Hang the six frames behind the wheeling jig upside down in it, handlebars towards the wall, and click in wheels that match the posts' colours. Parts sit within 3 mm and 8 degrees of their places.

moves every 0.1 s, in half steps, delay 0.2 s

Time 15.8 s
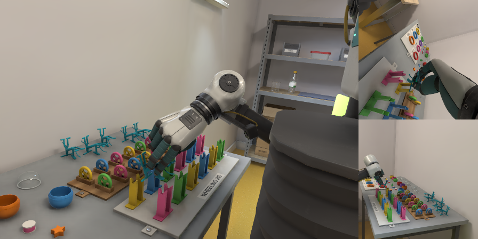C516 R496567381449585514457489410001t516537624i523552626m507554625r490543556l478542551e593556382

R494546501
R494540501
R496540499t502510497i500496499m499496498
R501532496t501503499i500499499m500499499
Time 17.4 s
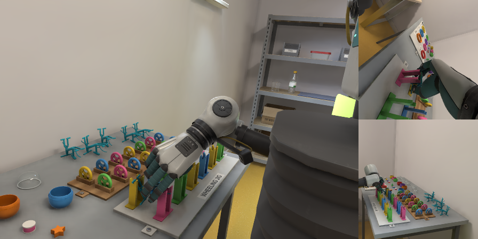C516 R495580381450585514457489410022t515529624i524567625m507565625r490541564l478540558e597556379

Rr500499501l500499501
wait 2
R495470497
R489438502
R469424520502502500500
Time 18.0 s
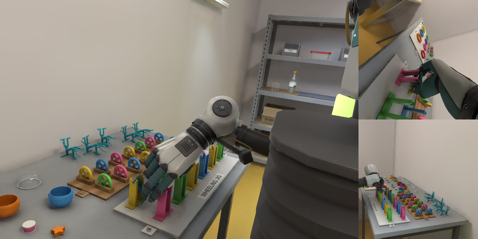C516 R495580381450585514457489410021t515529624i524565625m507565625r490540566l478539560e597556379

R446438539504504501500
R425464561504506501500
R414492573506506501500
R409510578506508501500
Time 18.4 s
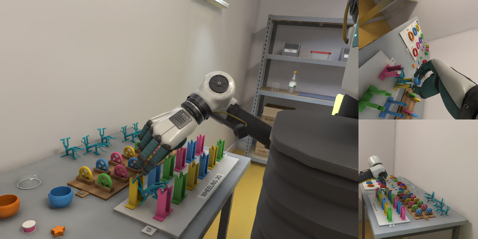C516 R489566386449585516456490411021t515529624i524565625m507565625r490540566l478539560e589556385

R409516578508508502500
R409520578508508502500
R411522578508508502500
R409524578508508502500
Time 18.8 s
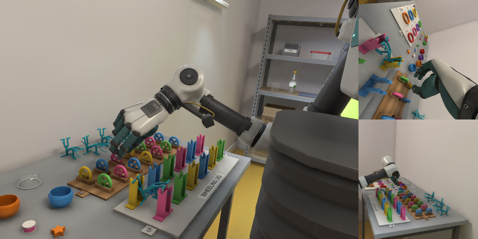C516 R472566402450584521452493413021t515529624i524565625m507565625r490540566l478539560e574554397

R409522578508508502500
R409522578508508502500
R411522578508508502500
R411524577505508503500
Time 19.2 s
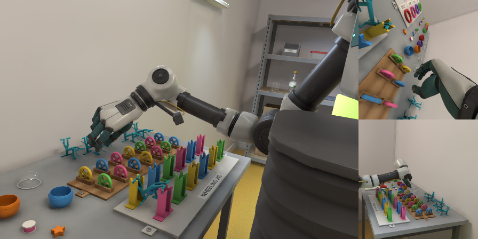C516 R455570418451583527448497415021t515529624i524565625m507565625r490540566l478539560e560548404

R414524575505508503500
R424520563506506501500
R440516548506506501500
R463512529
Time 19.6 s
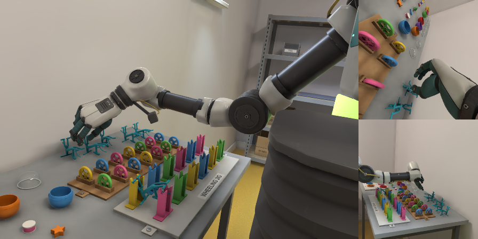C516 R439574433451581532444499417021t515529624i524565625m507565625r490540566l478539560e545538411

R481508512
R491506504
R494506501
hold
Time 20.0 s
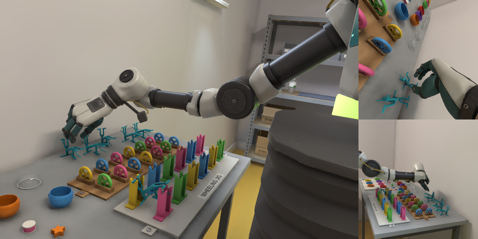C516 R433575439451580535442500419021t515529624i524565625m507565625r490540566l478539560e537530414

hold
hold
R486528499
R477552501t500504500i500495500m500495500
R474564505
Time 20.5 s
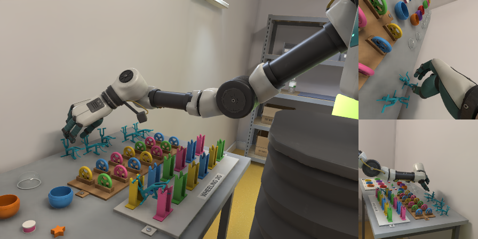C516 R433575439451580535442500418021t515529624i524565625m507565625r490540566l478539560e537530414

R477556509i500495500m500495500
R484538507t500503500i500495500m500495500
Rt500503500i500495500m500495500
Rt500503500i500494500m500495500
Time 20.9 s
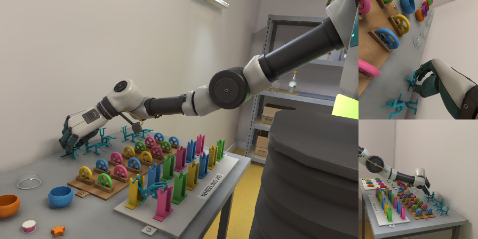C516 R430584439451580535442500418013t515532624i524560625m507560625r490540566l478539560e530524414

Rt500504500i500494500m500495500
Rt500504500i500494500m500495500
Rt500501499i499499499m500499499
Rt501506498i499498498m499498498r500501499l501501498
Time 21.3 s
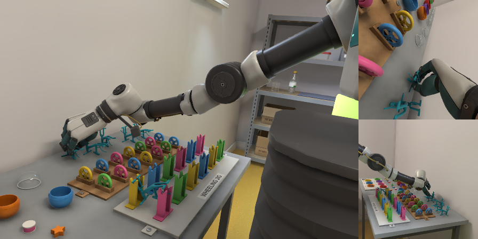C516 R429586440451580535442500418004t515535624i524554626m507555626r490540566l478539560e529522414

Rt501512496i498497497m499497497r500500497
Rt501510497i499497499l501501497
Rt500506498r500500497
Rr500500497l500500498
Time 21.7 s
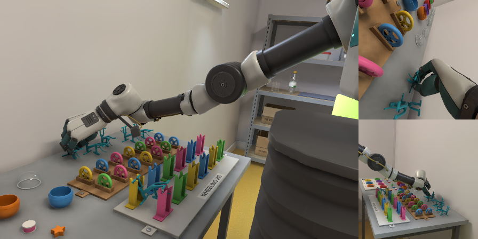C516 R429586440451580535442500418002t515537624i523553625m506554625r490540565l479539559e529522414

R498486500m500496499r500500497l500500498
R503454497r500500497l500500498
R516434491
R533434479498496498500i500498499r500501497l500501498
